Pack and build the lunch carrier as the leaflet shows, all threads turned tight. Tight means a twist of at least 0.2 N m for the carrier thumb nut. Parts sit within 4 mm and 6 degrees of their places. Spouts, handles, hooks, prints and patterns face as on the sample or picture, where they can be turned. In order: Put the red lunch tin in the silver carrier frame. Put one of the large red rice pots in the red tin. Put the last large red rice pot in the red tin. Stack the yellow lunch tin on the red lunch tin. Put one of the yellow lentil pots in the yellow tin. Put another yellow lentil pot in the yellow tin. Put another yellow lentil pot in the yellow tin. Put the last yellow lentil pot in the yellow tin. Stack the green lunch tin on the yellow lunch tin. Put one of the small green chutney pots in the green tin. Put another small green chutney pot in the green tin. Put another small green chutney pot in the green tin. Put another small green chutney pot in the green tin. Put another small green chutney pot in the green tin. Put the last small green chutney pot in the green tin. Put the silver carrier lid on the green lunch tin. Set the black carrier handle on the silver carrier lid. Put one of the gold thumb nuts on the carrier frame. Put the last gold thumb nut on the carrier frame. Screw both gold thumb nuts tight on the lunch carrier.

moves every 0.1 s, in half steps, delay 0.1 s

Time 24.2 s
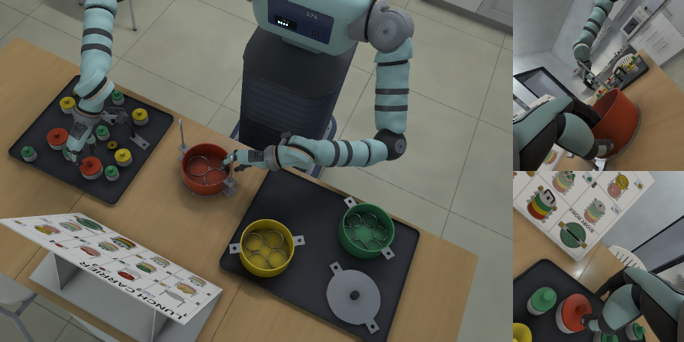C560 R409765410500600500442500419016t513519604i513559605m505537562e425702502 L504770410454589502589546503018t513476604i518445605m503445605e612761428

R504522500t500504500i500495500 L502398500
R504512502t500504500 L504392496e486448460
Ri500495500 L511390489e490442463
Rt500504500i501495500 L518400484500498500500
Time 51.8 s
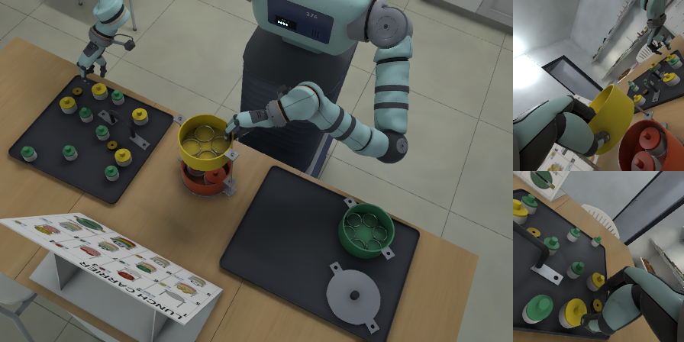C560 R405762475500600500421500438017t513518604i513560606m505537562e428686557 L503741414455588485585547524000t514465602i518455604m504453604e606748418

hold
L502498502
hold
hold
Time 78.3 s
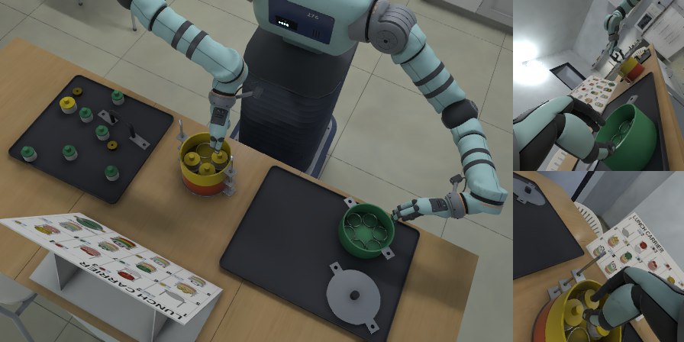C560 R494745412497600497475496403008t514525604i513553605m506537555e442686480 L610759371449586493585551512027t513480604i518441605m504441605e659746446

R436430531500508500500m499501503
R422454538500516498500t499497500i499503500m500501503
R411480541500520498500t500494500i500506500m500500502
R405496544502522500500m500500502
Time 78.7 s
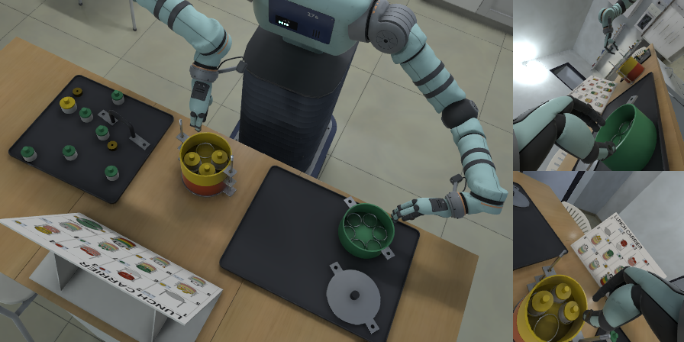C560 R481730418498600497470496405010t513524604i513555605m505537559e435678494 L610759371449586493585551512027t513480604i518441605m504441605e659746445

R403506546502520500500
R402512548502518500500m500500501
R402514548500518500500
R403512546500516500500m500499501
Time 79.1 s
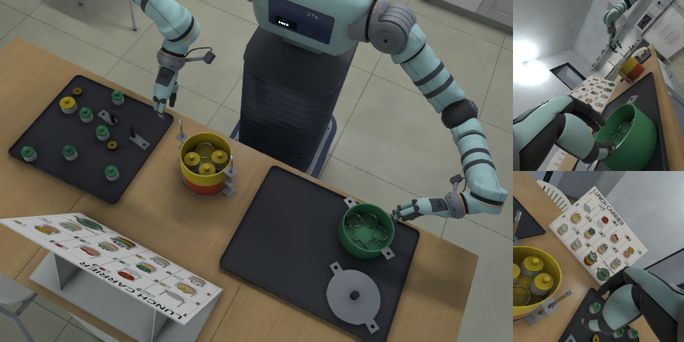C560 R460732428498600498456497410017t513519604i513560605m505537561e427680511 L610759371449586493585551512027t513480604i518441605m504441605e659747445

R403512546502516498500
R403512546502518498500
R403514546500518500500
R403514546500516500500
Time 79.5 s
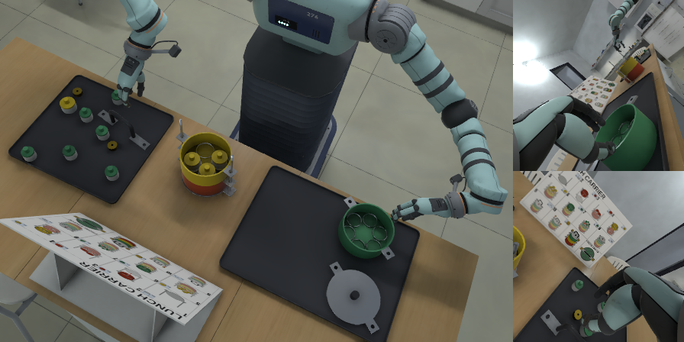C560 R438735437499600499444498417017t513519604i513560605m505536562e424683527 L610759371449586493585551512027t513480604i518441605m504441605e659746445

R405512546502516500500
R405512544502516500500
R403512544500518500500
R405514546500518500500
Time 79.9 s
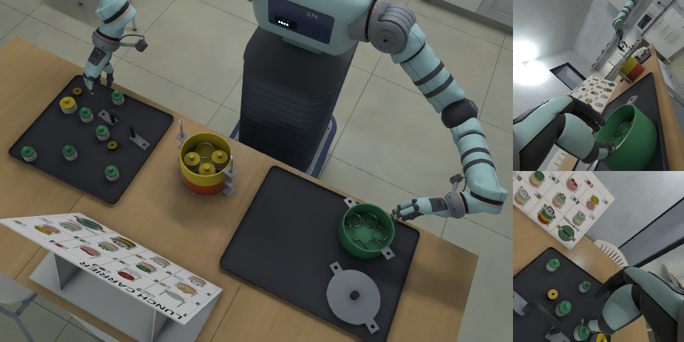C560 R417738447500600499435499424017t513519604i513560605m505536562e424685539 L609759372449586493585551512027t513480604i518441605m504441605e659746445

R409516545500520500500
R411522541500522500500
R422538538500518500500
R436554531
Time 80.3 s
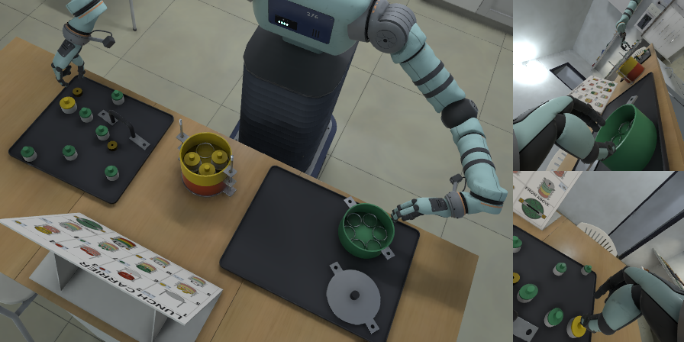C560 R396743456501600499424500435017t513519604i513560605m505536562e424686545 L609759372449586493585551512027t513480604i518441605m504441605e659746445

R455568523500504502500
R472570515e492512477
R487554507
R498532502
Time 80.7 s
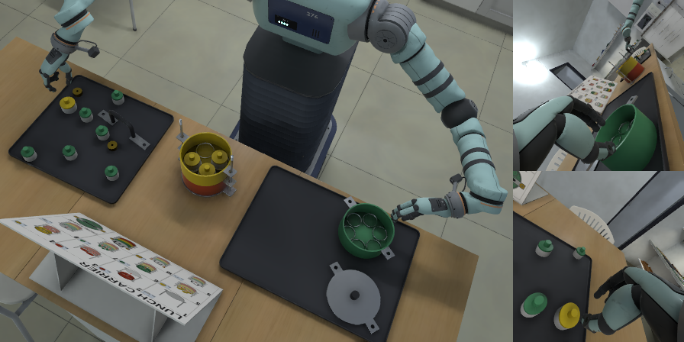C560 R385758461500600500421500439017t513519604i513560605m505536562e423689544 L609759372449586493585551512027t513480604i518441605m504441605e659746445

R502514502500500500500
R502500502
hold
hold
hold
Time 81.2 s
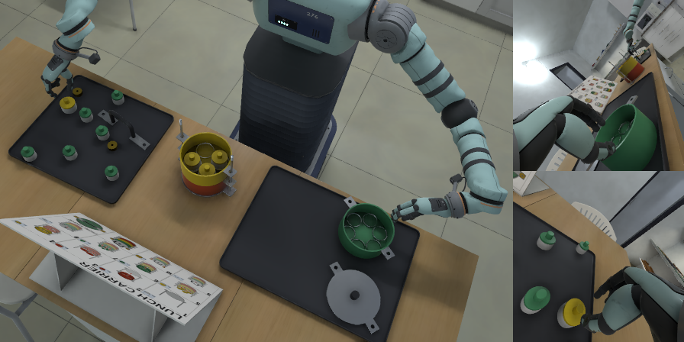C560 R385762461500600500421500439017t513518604i513560605m505536562e423690542 L609759371449586493585551512027t513480604i518441605m504441605e659746445

hold
R502498500
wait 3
R502504500
R502512500t500503500i500498500
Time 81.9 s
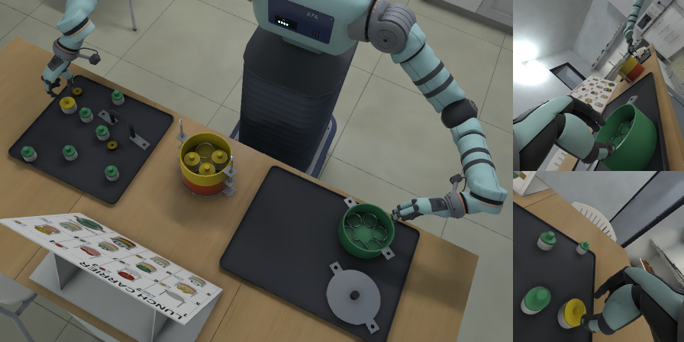C560 R385762461500600500421500439017t513518604i513560605m505536562e423690542 L609759371449586493585551512027t513480604i518441605m504441605e659746445

R502524500502498500500t500505500i500496500
R502530500i500496500
R500526500t500504500i500495500
R500516500t500504500i500495500
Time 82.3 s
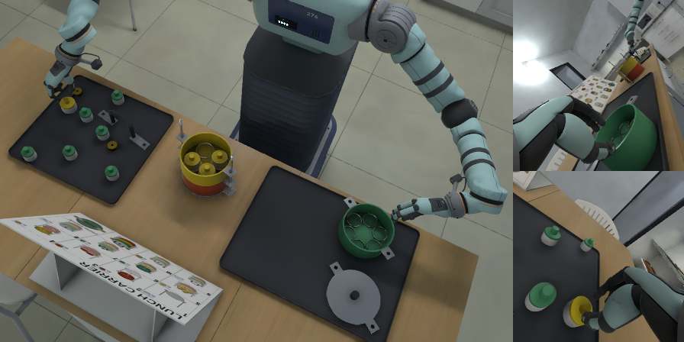C560 R385768461500600501422500438012t513522604i513557605m505536562e422691540 L609759371449586493585551512027t513480604i518441605m504441605e659746445

R502506502i500495500
Rt500504500i500495500
Rt499504500i500495500
Rt499504500i500495500
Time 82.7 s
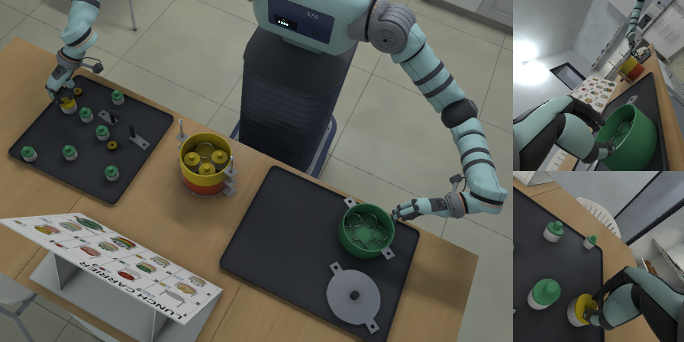C560 R385770461500600501422500438006t513526604i513552605m505536562e422692539 L609759371449586493585551512027t513480604i518441605m504441605e659746445

Rt500501499i500497499
R500496502t501506498i501493498m500500499
R500486502t502511496i502489495m500500497
R502468500t502512496i502489496
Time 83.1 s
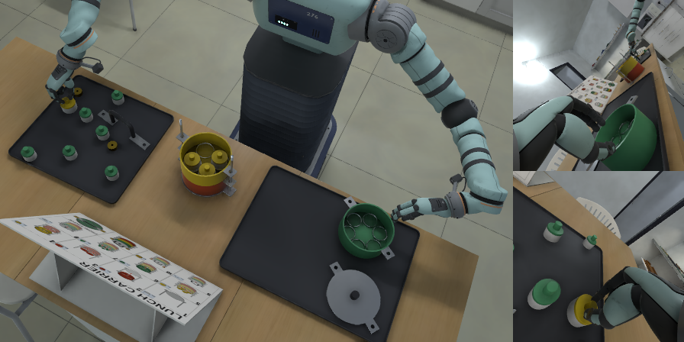C560 R385770461500600501422500438004t513527604i513550605m505536562e422692539 L609759371449586493585551512027t513480604i518441605m504441605e659746445

R508444499t501513496i502489496m500500497
R515422496m500500497
R527408491
R542404484m500500497
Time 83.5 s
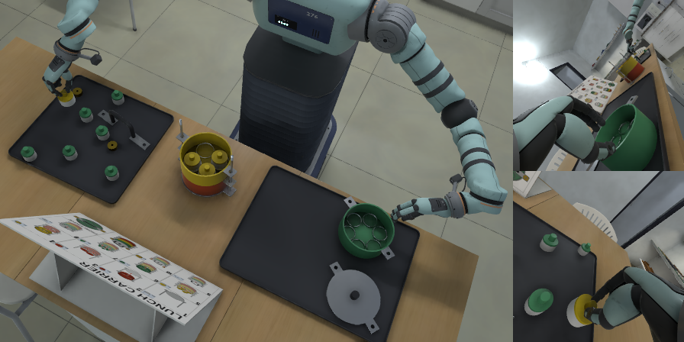C560 R386759460500600500422500438002t513528604i513549605m505537559e423689543 L609759372449586493585551512027t513480604i518441605m504441605e659746445

R557410478
R569422473500498500500
R580436468500496500500i502488496m500500498
R586448465500494498500
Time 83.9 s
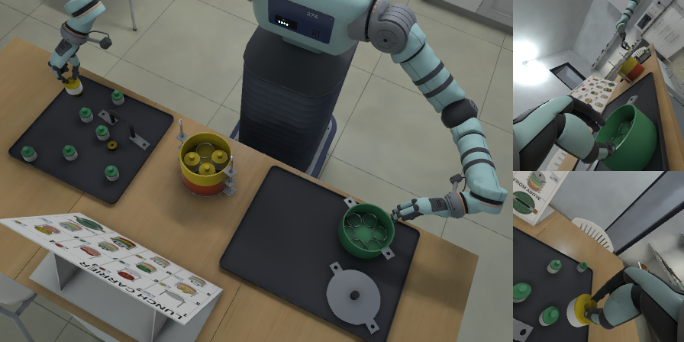C560 R398740455500600500422500437002t513528604i513549605m505537556e424686544 L609759372449586493585551512027t513480604i518441605m504441605e659746445

R593456462e498484460
R595462462500496500500m500501498
R595464462500496500500
R595464462500496498500
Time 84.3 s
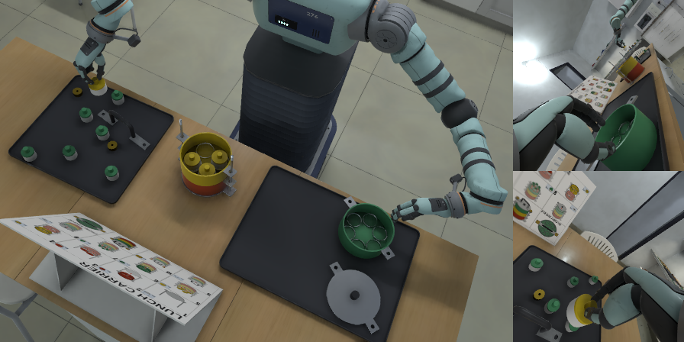C560 R418731447500600500424500435002t513528604i514549605m505537554e424683537 L609759371449586493585551512027t513480604i518441605m504441605e659746445

R595464462500496498500
R595464462500496500500
R594464464500496500500
R594464464
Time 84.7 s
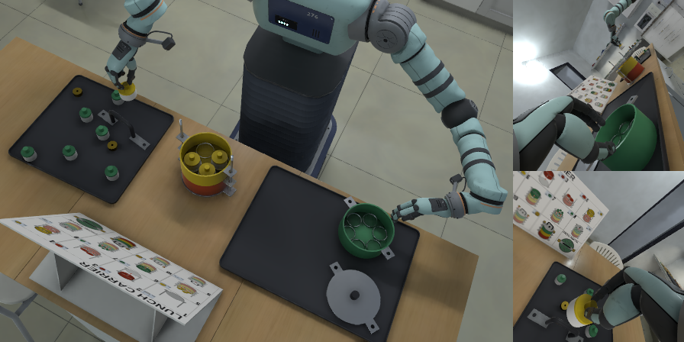C560 R439723438500600501426500433003t513528604i514549605m505538553e425679523 L609759371449586493585551512027t513480604i518441605m504441605e659746445

R595464462498496500500e533468421
R595464462498494500500
R594470464500494498500t502512497
R594484464500496498500
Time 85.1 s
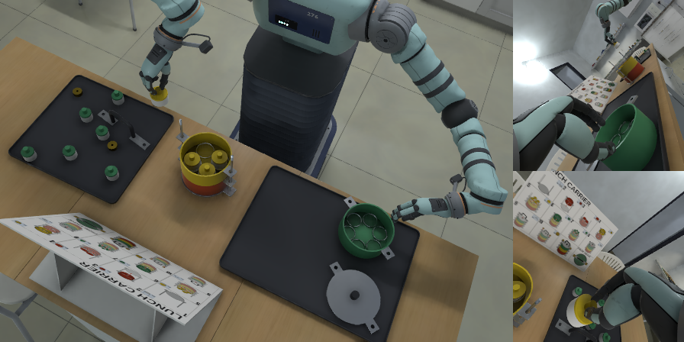C560 R460716429499600500428500431003t513528604i514549605m505538553e432672506 L610759371449586493585551512027t513480604i518441605m504441605e659746445

R590508465498496500500
R580536468
R557568478500498498500
R534588488
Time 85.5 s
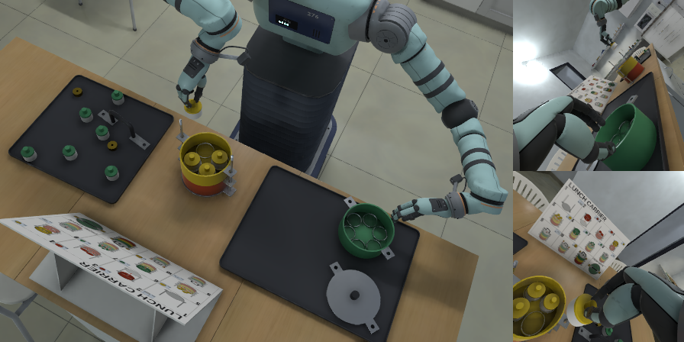C560 R480718421499600500430500429003t513528605i514550605m505538553e442670490 L610759371449586493585551512027t513480604i518441605m504441605e659746445

R515592496
R506582501
R502558504
R500532504
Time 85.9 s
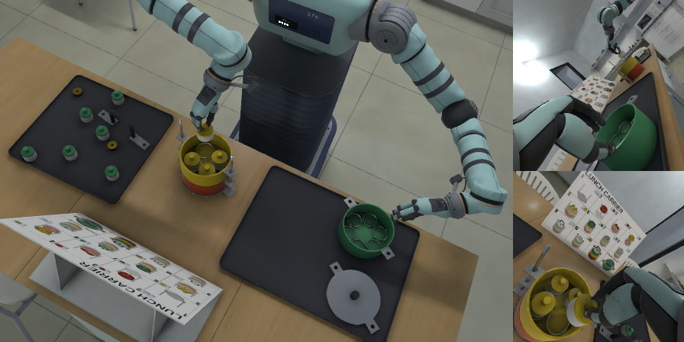C560 R485738419500600501430500428003t513528605i514550605m505538553e444679482 L609759371449586493585551512027t513480604i518441605m504441605e659746446

R498514504
hold
hold
hold
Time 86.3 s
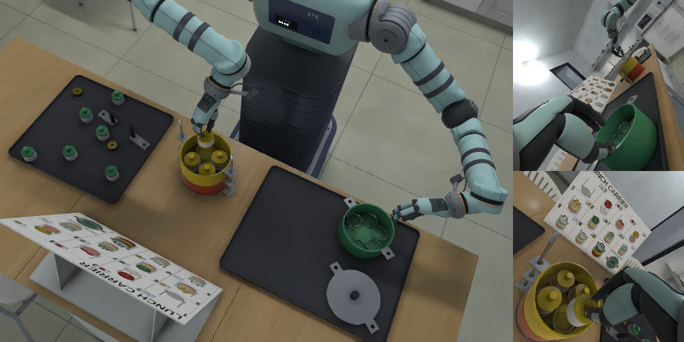C560 R485743419500600501430500428003t513528605i514550605m505538553e444682481 L610759371449586493585551512027t513480604i518441605m504441605e659746446

hold
hold
R498496504
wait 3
R500506504498500502500
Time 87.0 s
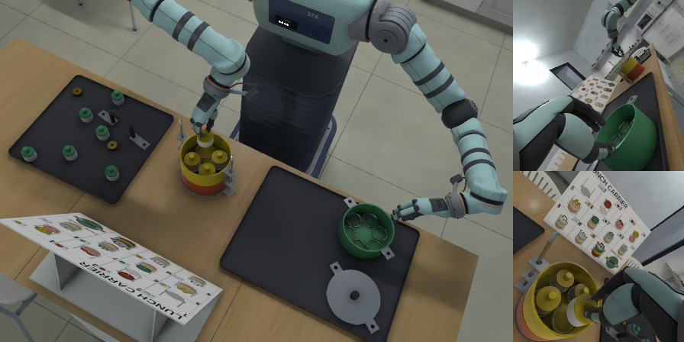C560 R485743419500600501430501428003t513528605i514550605m505538553e443682481 L610759371449586493585551512027t513480604i518441605m504441605e659746446

R500518504498500504500
R500534504498500504500
R500542504
R500538504
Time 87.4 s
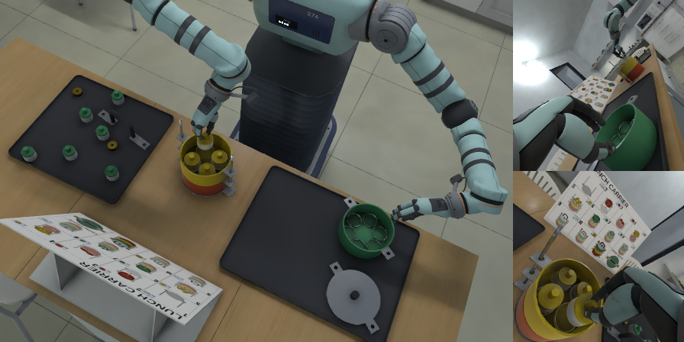C560 R485747419498600499430498428003t513528605i514550605m505538553e444684480 L610759371449586493585551512027t513480604i518441605m504441605e659746446

R498528502
R498518502
R500512502t502509497i501491497
R500506504t500503499i500497499
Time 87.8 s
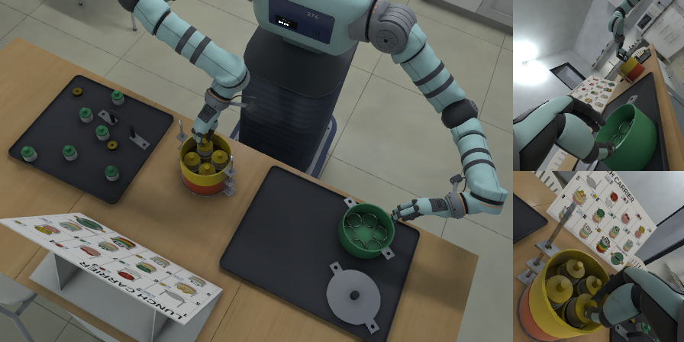C560 R485755419498600499430498428003t513528605i514550605m505538553e444688478 L610759371449586493585551512027t513480604i518441605m504441605e659746446

R500502504t500499500i500501500
Ri500501500
Rt500498500i500502500
Rt500497500i500502500
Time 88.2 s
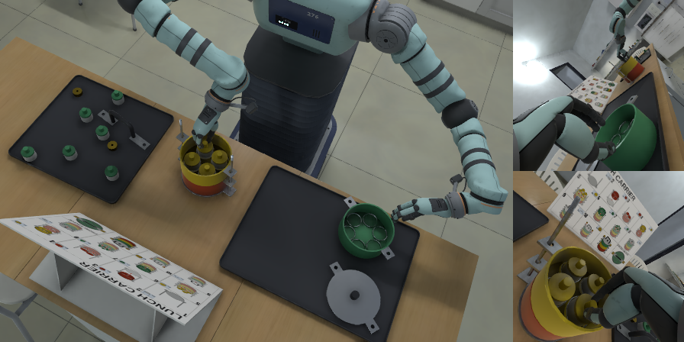C560 R485756419498600499430498428005t514527605i513552606m505538553e444688478 L610759371449586493585551512027t513480604i518441605m504441605e659746446

Rt500496500i500503500
Rt500498500m500500501
R498494502m500500502
R498484502t499500500i499501500m500498506
R500468502m500498506e495494506
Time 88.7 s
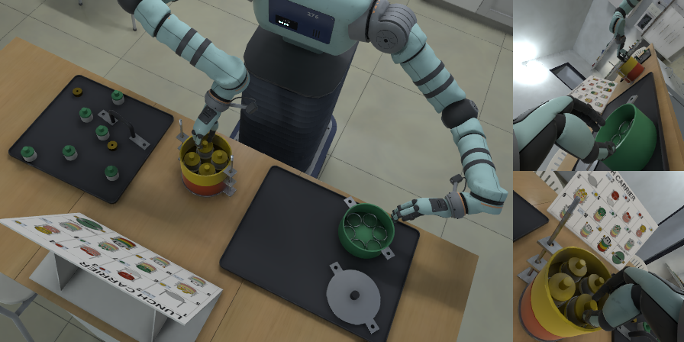C560 R485756419498600499430498428010t513524605i513554606m505538554e444688478 L610759371449586493585551512027t513480604i518441605m504441605e659746446

R496446504m500498504
R487426507m500499503
R476412514m500500502
R462412520500502500500
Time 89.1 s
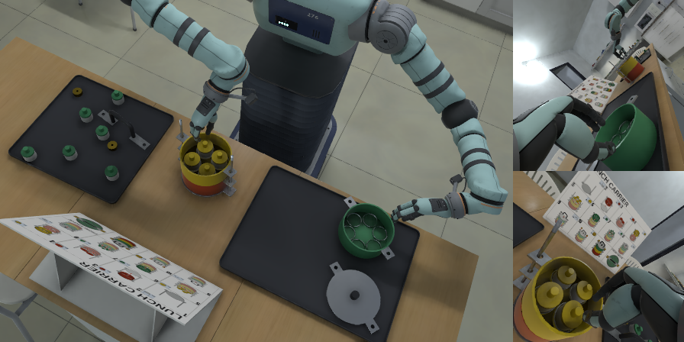C560 R484745420498600499430498428009t513524605i513555606m505535559e443683481 L610759371449586493585551512027t513480604i518441605m504441605e659746446

R441424526500506500500m500501501
R424442532500510500500t500497500i500503500m500501501
R412462535500514498500t500495500i500505500m500501501
R407480538502516498500m500501501
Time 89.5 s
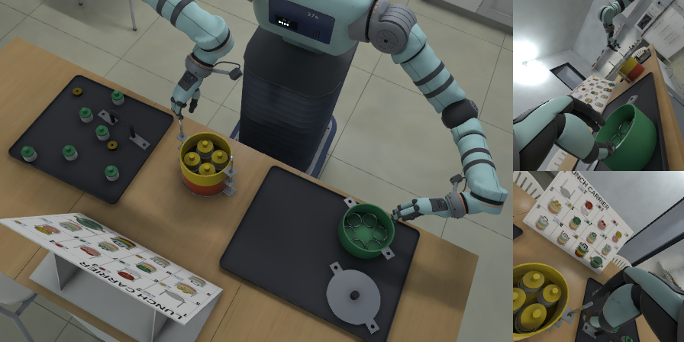C560 R472729425498600499427498431010t513523605i513556606m506536561e436675494 L610759371449586493585551512027t513480604i518441605m504441605e659746446

R405492540502516500500m500501501
R405498540500514500500
R405500540500514500500
R403502540500514500500
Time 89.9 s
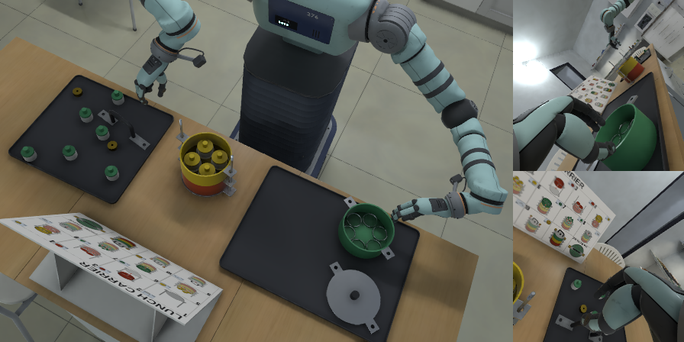C560 R451727433500600499420499440017t513519605i513560606m506537562e429676510 L610759371449586493585551512027t513480604i518441605m504441605e659746445

R403502540500512502500
R405502540500512502500
R405502538500514500500
R407506538500516500500
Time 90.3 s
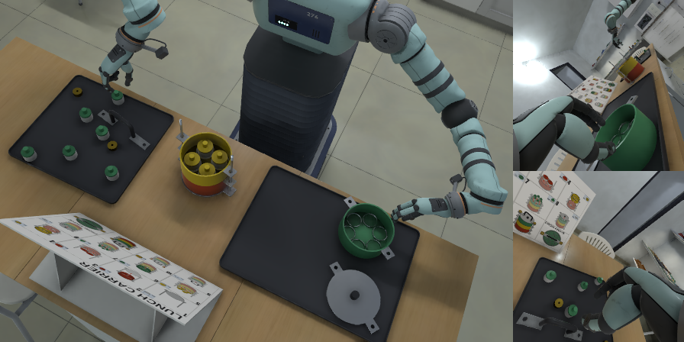C560 R430728441499600499415499448017t513519605i513560606m506537562e425680525 L610759371449586493585551512027t513480604i518441605m504441605e659746445

R409516539500518500500
R414532537500518500500
R422552532500512500500
R437568525
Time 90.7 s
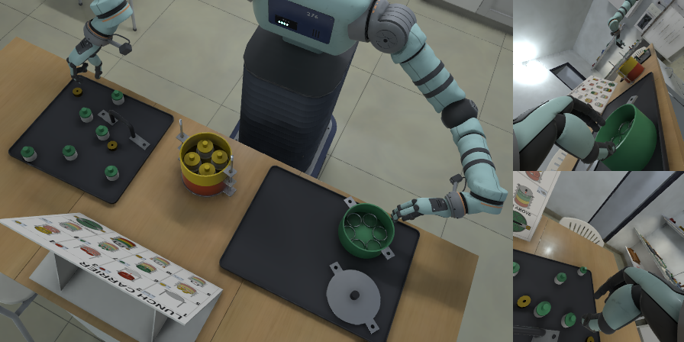C560 R410732449501600500409500459017t513519605i513560606m506537562e424683534 L610759371449586493585551512027t513480604i518441605m504441605e659746445

R456582519
R474588513
R489582507
R498570504
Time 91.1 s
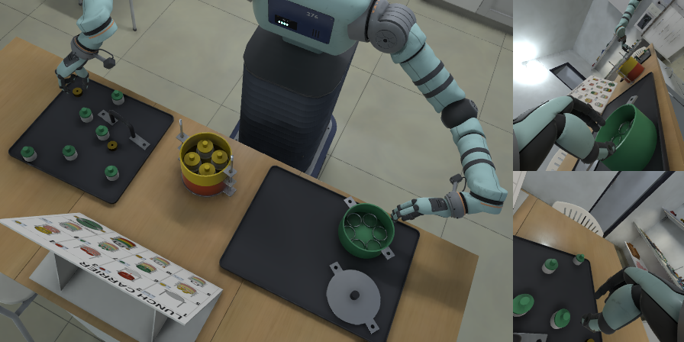C560 R399750453501600500408501461017t513519605i513560606m506537562e423687536 L609759372449586493585551512027t513480604i518441605m504441605e659746445

R500548502
R502526502
hold
R502500502
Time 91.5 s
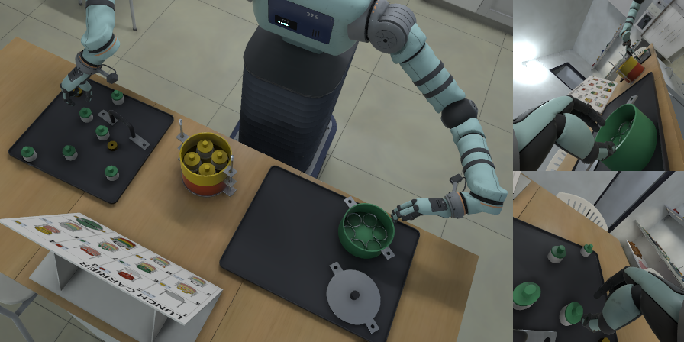C560 R399762453500600500408500461017t513519605i513560606m506537562e422691533 L609759371449586493585551512027t513480604i518441605m504441605e659746445

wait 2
R500496502
hold
L500502502
L500512500
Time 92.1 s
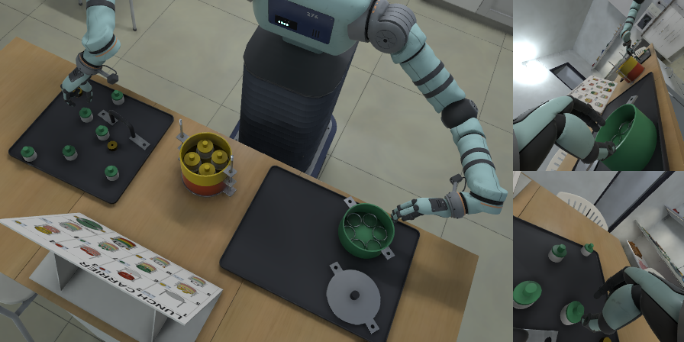C560 R399762453500600500408500461017t513519605i513560606m506537562e422691533 L609759371449586493585551512027t513480604i518441605m504441605e659746445

L500526500
L500538500
L500544500
L500546500t500499500
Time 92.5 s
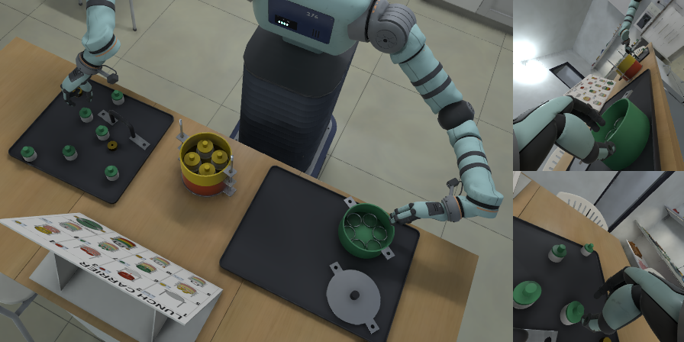C560 R399762453500600500408500461017t513519605i513560606m506537562e422691533 L609765371449586493585551512027t513480604i518441605m504441605e657749446

L500536502t500495500i500504500m500504500
L500524502
L502512502i500504500m500504500
Lt500497500i500504500m500504500
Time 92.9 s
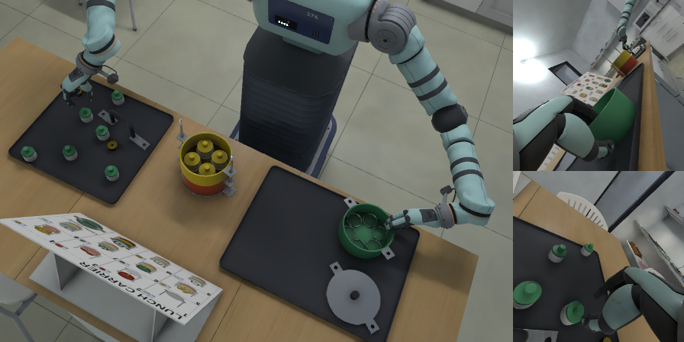C560 R399762453500600500408500461017t513519605i513560606m506537562e422691533 L609774371449586493585551512021t513477604i518444605m504443605e655753446

Lt500497499i499503499m500501500
Lt501489497i499508498m500503499
Lt502479492i499513495m500505497
Lt503473487i499518493m500509496
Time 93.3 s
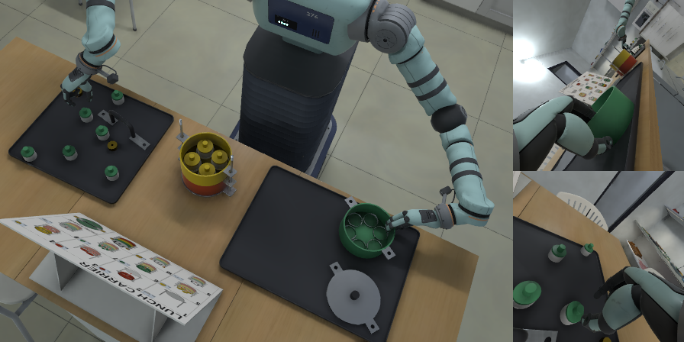C560 R399762453500600500408500461017t513519605i513560606m506537562e422691533 L609774371449586493585551512009t513470603i517449604m504447604e654753446

Lt502480489i500513494m500507497
L500496502498500502500t502485493i500513495m500506499
Li500514494m500506498
L500492502t502484493i499515494m500507498
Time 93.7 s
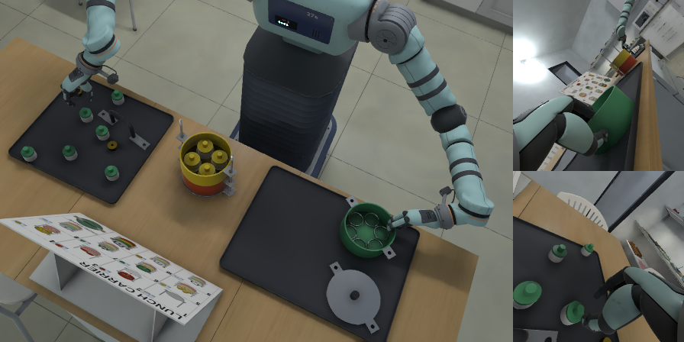C560 R399762453500600500408500461017t513519605i513560606m506537562e422691533 L609775371449586492585552512000t514462600i518453603m504450603e654753446

L500482502t502481491i499516493m500509497
L500470502t503480490i498516493
L502466502t503479488i498516492m501510496
L502468502t504477487i500519491m501510495
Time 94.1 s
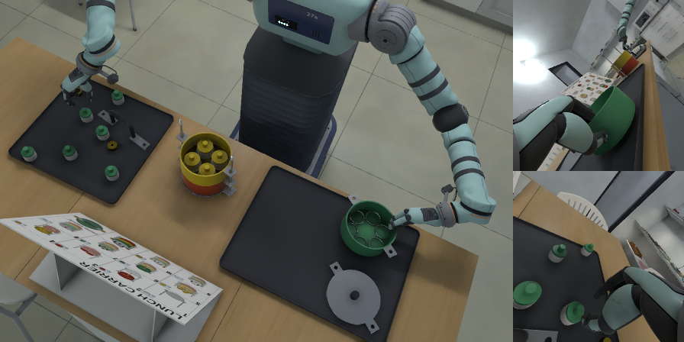C560 R399762453500600500408500461017t513519605i513560606m506537562e422691533 L609771371449586492585551511000t514463601i518453604m503452604e655752446

hold
L500492502i496517492
hold
hold
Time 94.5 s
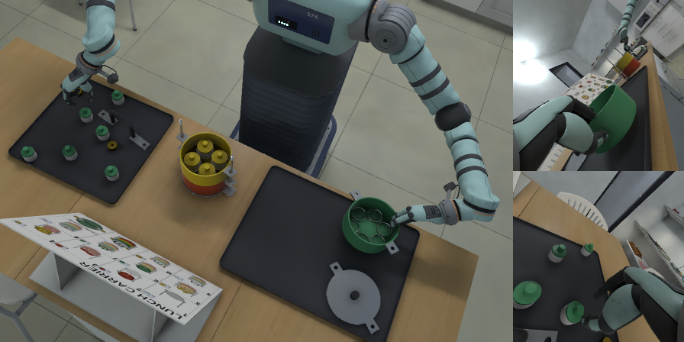C560 R399762453500600500408500461017t513519605i513560606m506537562e422691533 L609768371449586492585551512000t514463602i518454604m504452604e656751446

L500484504
L500470504
L495448506
L489428507
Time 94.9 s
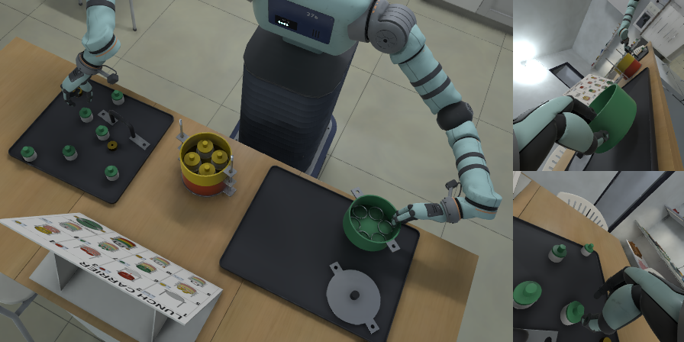C560 R399762453500600500408500461017t513519605i513560606m506537562e422691533 L609764371449586492585551512000t514463602i518454604m504452604e657749446

L477414512
L462408520
L447416526502498502500
L434428533502494502500
